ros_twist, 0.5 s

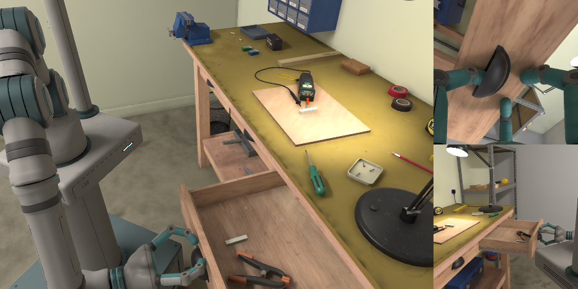R 514 -70 71, 71 71 1, -1 -1 100, 49, tips 0 -32 162, 31 18 165, -31 18 165. Camera 746 -470 765, -34 72 -61, 90 43 0

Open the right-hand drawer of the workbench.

twist: {linear: {x: -0.027, y: -0.026, z: -0.020}, angular: {x: 0.00, y: 0.00, z: 0.00}}
gripper: {position: 0.059}
thumb: {thumb_x: 0.000, thumb_y: -0.015, thumb_z: 0.009}
index: {index_x: 0.000, index_y: 0.000, index_z: 0.000}
middle: {middle_x: 0.000, middle_y: 0.000, middle_z: 0.000}
